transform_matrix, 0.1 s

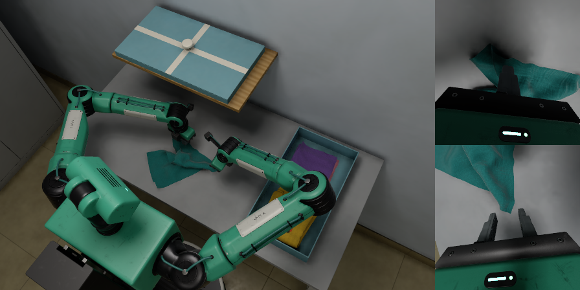R 504 -46 97, 8 41 -91, 100 -1 8, 41. L 541 144 37, 1 1 -100, -10 -99 -1, 0. Base. Camera -51 -509 1452, 39 32 -86, 52 -85 -8
right matrix: -0.021 0.997 0.079 0.504 0.912 -0.013 0.411 -0.046 0.411 0.081 -0.908 0.097; gripper: 0.041
left matrix: 0.995 -0.101 0.006 0.541 -0.101 -0.995 0.008 0.144 0.005 -0.009 -1.000 0.037; gripper: 0.000
base: 0.000 0.000 0.000

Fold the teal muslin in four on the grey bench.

right matrix: -0.022 0.997 0.079 0.504 0.912 -0.013 0.411 -0.045 0.410 0.081 -0.908 0.096
left matrix: 0.996 -0.090 0.021 0.546 -0.090 -0.996 0.009 0.165 0.020 -0.011 -1.000 0.041
